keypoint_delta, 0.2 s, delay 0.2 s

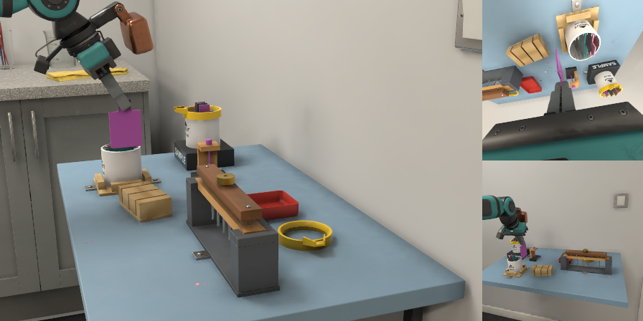R -223 215 1147, 46 87 18, -36 0 93, 1. Camera 1238, 0 28 96, 100 1 0

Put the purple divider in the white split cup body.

R479501547499501497504501490
